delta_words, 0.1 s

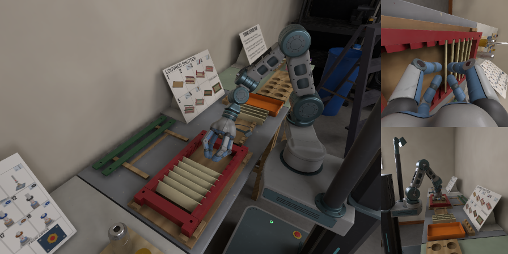R 90 619 655, -40 71 -59, -86 -50 -2, 24, tips 0 -22 157, 22 0 157, 0 21 157, -22 0 157. Base. Camera 696, 0 59 81, 100 -1 0

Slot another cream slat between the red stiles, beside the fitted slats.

R right 25 up 15 away 41 tipaway 3 tipright 2 close 11t500507497i490500496m500490495r510500496 B500500500
